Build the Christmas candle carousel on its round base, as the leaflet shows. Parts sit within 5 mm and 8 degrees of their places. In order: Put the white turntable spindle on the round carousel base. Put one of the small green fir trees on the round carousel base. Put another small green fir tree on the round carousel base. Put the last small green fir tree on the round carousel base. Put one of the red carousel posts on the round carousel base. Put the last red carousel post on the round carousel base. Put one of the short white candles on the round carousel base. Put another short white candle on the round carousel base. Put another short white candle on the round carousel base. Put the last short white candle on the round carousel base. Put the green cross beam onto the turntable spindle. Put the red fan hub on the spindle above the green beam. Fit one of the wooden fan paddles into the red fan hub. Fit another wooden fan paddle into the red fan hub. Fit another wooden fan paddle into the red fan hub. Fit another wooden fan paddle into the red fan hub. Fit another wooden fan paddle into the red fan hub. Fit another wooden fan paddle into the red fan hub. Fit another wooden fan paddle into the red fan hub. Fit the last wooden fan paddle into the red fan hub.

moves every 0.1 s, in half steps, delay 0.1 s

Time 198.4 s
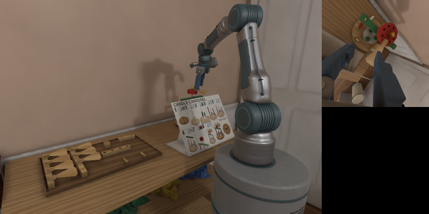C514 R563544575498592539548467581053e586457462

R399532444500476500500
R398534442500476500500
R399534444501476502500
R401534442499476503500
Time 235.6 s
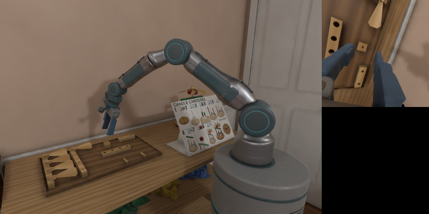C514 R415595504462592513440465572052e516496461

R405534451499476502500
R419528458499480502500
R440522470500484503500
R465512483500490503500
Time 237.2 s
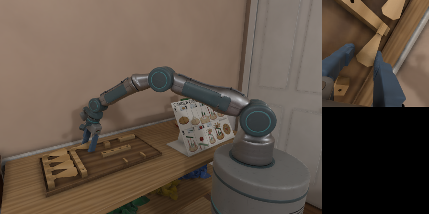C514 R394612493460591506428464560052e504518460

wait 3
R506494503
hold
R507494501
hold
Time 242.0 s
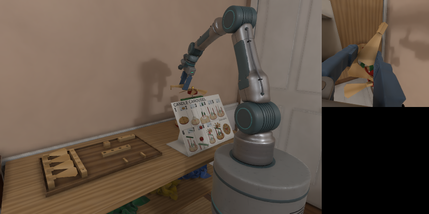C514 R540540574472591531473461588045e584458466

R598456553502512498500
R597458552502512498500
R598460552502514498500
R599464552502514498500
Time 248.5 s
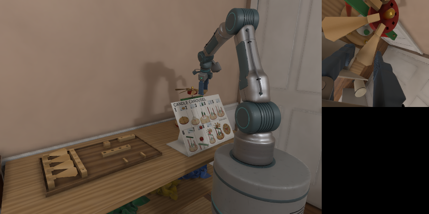C514 R578550582512591540557460572052e587459468

R487406491499498501500
R459416474496492502500
R427452453493486502500
R403496436489480503500
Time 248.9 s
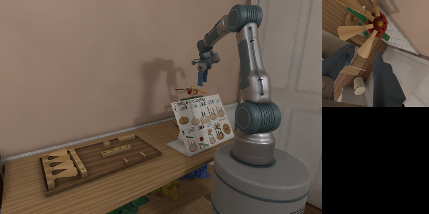C514 R571535578509592539554463576052e586457462

R396520432487480501500
R397532431486480502500
R398536431487480503500
R401538430488478504500
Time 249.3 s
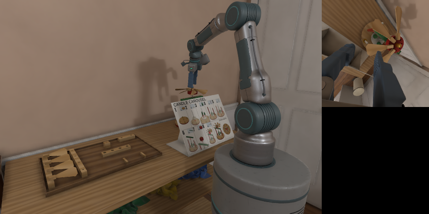C514 R550540565504595531543470585052e582456459

R402536430490478502500
R401536430489478502500
R401538428489478501500
R402538427489478501500
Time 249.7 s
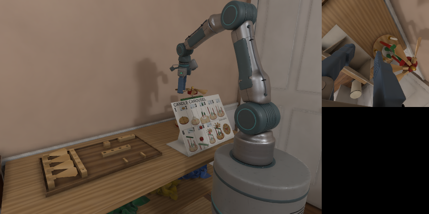C514 R531548551499597525530476593052e577456457

R405536427491478500500
R406536428492478501500
R406536427494478502500
R406536426494476502500
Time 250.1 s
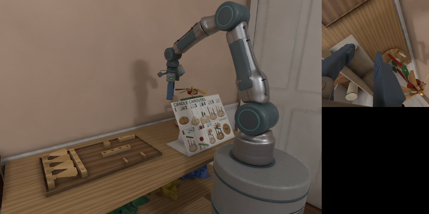C514 R511556537496598520515481597052e570458457

R408536423494476502500
R410536423494478501500
R410536423496478501500
R410536424498476502500
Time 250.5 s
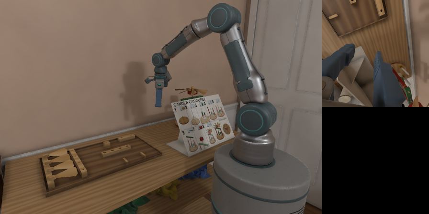C514 R492563522494599516499484599052e562460456

R411536423498476502500
R413536423498478502500
R412536422498478502500
R413536420500476504500
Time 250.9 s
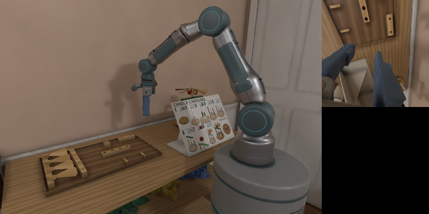C514 R474571507491599514484485597052e552464454

R414536421500476504500
R417536421501476506500
R418536419501476506500
R417534418501476506500
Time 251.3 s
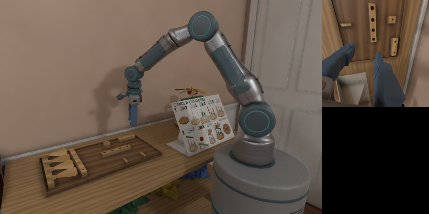C514 R457579491487598513468483593052e541468450

R417534418502476507500
R418536418502476507500
R420536417504476508500
R420536417503476510500
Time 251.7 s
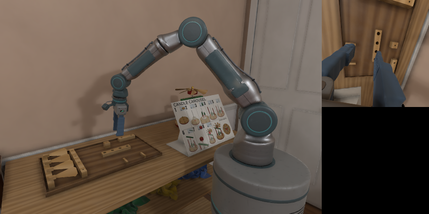C514 R440587474482597513454480586052e530475445

R421534415502476510500
R423534414504476511500
R423534412504476511500
R423534412502476513500
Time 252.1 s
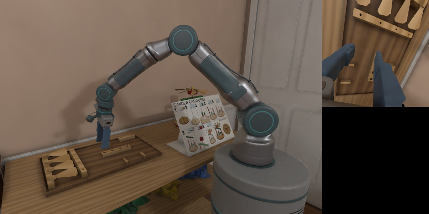C514 R423594457474596512441475577052e521483438

R422534412503474514500
R425534413503474514500
R429532416502476514500
R439528428500480513500
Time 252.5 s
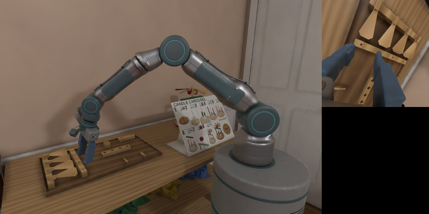C514 R408602439465593509431468565052e512493431

R455520445501484508500
R472510468502490507500
hold
hold
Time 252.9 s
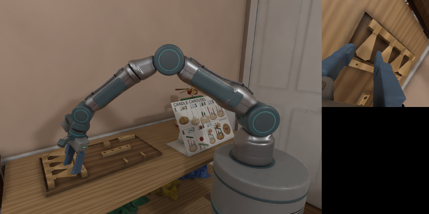C514 R401605431460592507428464559052e509498427

R501496501499500501500
hold
hold
hold
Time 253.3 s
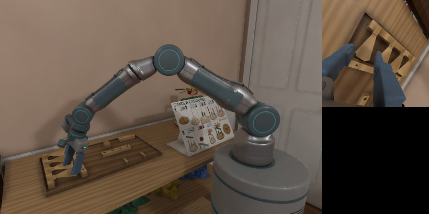C514 R400605432460591506428464559052e508498428

hold
R504494501
R506494503
R506494503
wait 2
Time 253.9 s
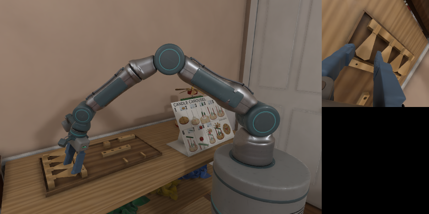C514 R401605432460591506428464559052e509497428

R501516499
R500534500499500499500
R501542499
R501528499
R506514497
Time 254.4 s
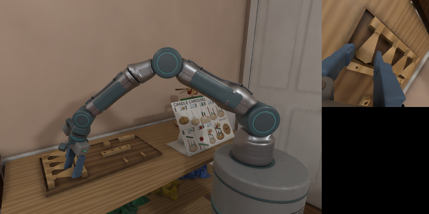C514 R400611432461592506428465560052e506501428

hold
hold
hold
R501496499500502500460
R501496499500502500460
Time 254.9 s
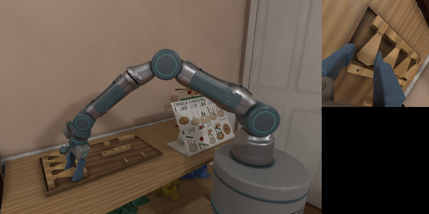C514 R401613432460592506428465560052e506502428

R501496499500500500460
R503496500500500500490
R503482500500500500490
R503458500500500500490
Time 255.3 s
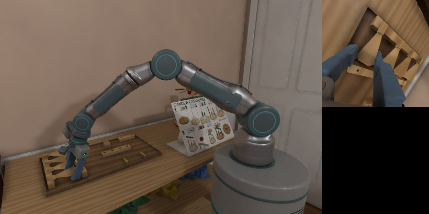C514 R401613432461592506428465560045e506501428

R506430505
R512410514
R529414533500504500500
R552432559500508500500
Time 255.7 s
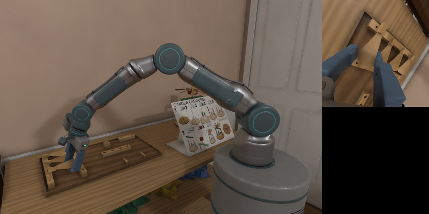C514 R402599434461592506428465560045e512492429

R569452582501510501500
R575462590503510500500
R575466590501510498500
R577466589501512498500
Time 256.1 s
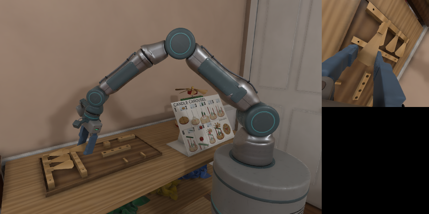C514 R415590449460591509432464564045e523480436

R577466589501512498500
R579464588501512498500
R577466588501510498500
R579466589504510498500
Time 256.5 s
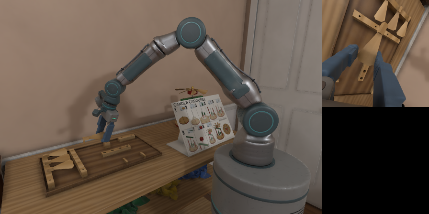C514 R430583467461591512438464570045e534472443

R581466588504510498500
R580464586501512498500
R581464586501512498500
R582466586503512499500
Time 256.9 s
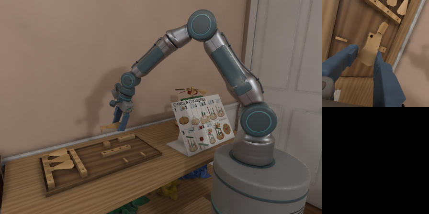C514 R446577485463592516442464574045e546465448

R583466584503510499500
R585466582501510498500
R586466583501512498500
R586466583503512499500
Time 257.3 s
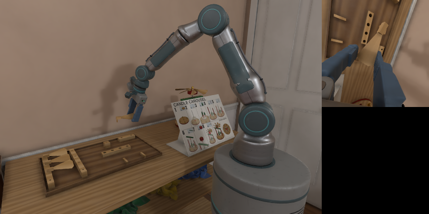C514 R462571502464592519448464577044e557461451

R587466583503512499500
R586466582503510497500
R587466581502510496500
R589468579501512498500
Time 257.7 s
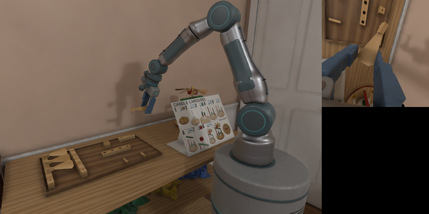C514 R479564519467592522453463580045e566458453

R589466580503512499500
R589466577503512499500
R590466577503510499500
R591466577503510499500
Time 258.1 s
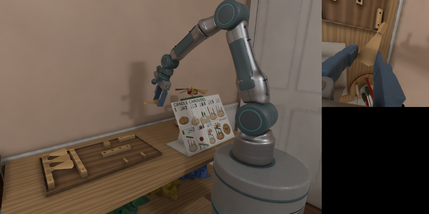C514 R497558534469592525459463584045e573456454

R592468576502512499500
R591466576502512499500
R593468574502512499500
R592466573502510499500
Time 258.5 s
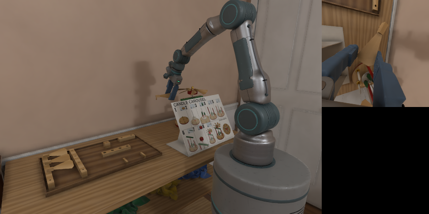C514 R515552550471591528466462586045e579456456

R593468571500512498500
R594466572500512498500
R595468570503512496500
R594468570503510496500
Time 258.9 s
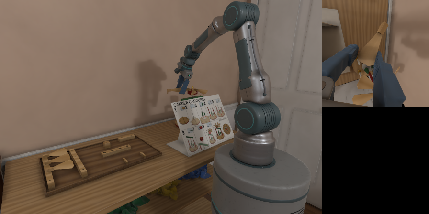C514 R534546564473592530472463588045e583457461

R594468568502510498500
R595468568502510498500
R598468567502512498500
R597466565502512498500
